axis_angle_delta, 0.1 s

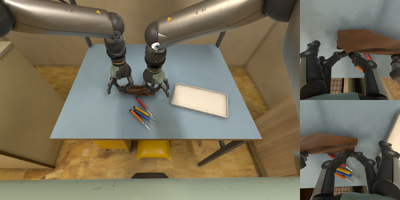R 551 -17 56, 8 3 -100, -8 -100 -4, 0, tips 0 -9 146, 23 78 145, 0 5 146, -23 78 145. L 564 120 52, -13 -3 -99, -4 -100 3, 0, tips 0 3 144, 23 -80 144, 0 -13 145, -23 -77 145. Base. Camera 128 0 577, 57 -1 -82, -1 -100 0

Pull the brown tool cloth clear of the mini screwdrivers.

right position: 0.0 0.0 0.0; thumb: 0.0 2.9 -1.8; index: 0.0 0.0 0.0; middle: 0.0 -3.8 -2.8; ring: 0.0 0.1 0.0
left position: 0.0 0.0 0.0; thumb: 0.0 -2.4 -1.5; index: 0.0 0.3 0.1; middle: 0.0 3.5 -2.1; ring: 0.0 0.0 0.0
base: 0.0 0.0 0.0
